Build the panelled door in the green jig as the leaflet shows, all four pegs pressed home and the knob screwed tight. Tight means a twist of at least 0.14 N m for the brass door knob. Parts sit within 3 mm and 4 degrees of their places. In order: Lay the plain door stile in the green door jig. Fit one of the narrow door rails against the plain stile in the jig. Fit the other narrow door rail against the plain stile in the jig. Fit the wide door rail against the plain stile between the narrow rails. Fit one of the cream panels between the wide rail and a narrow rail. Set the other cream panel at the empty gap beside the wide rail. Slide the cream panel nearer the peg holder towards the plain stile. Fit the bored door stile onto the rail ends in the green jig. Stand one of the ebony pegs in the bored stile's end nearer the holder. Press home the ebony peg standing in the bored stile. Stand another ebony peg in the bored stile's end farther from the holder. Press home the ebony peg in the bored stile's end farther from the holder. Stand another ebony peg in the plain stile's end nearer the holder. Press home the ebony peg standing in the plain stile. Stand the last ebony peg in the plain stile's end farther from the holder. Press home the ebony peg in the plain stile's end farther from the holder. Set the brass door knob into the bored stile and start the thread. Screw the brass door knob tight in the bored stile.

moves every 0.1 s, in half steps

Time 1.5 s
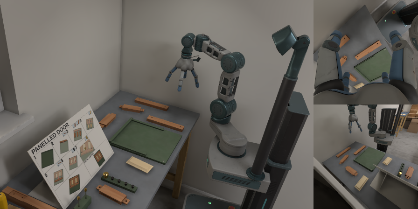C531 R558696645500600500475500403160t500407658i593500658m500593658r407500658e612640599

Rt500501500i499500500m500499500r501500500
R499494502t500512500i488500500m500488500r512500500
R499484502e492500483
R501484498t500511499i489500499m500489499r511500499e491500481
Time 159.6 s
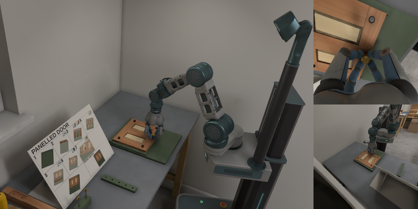C531 R519752582500600500564500423021t500479658i521500658m500520658r480500658e562639550

R500500500i486500494m500489494r512500494
R500500500
R500502500500506500500t500507497
R500502500500542500500
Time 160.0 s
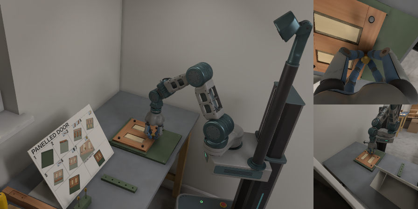C531 R519752582500600500563500422021t500480657i520500658m500519657r481500657e562639550

R500502500500584500500
R500502500500608500500t500508496i485500493m500488494r513500493
R500502500500612500500t500509496i484500492m500486493r515500493e504504495
R500502500500612500500t500510495i482500491m500485492r516500492
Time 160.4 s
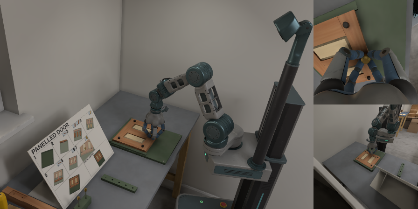C531 R519752582500600500497500400021t500480657i520500657m500519657r481500657e562639550

R501500498500612500500
R500500500500612500500
R500500500500612500500
R500500500500612500500
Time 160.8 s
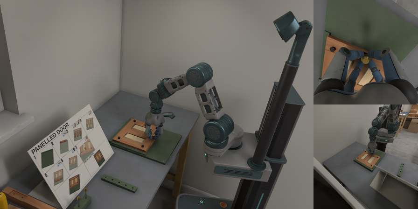C531 R519752582500600500424500435020t500480657i520500657m500519657r481500657e562639550

R500500500500612500500
R501500498500614500500
R501500498500614500500e501504498
R498500499500612500500
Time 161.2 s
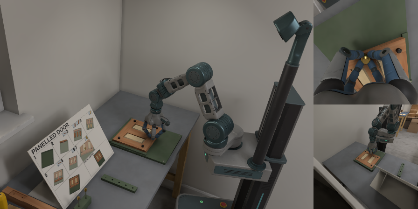C531 R520752582500600501401500513020t500480657i520500657m500519657r481500657e562639550

R499500497499612502500
R499500497499612502500
R499500497500612500500
R499500497500612500500
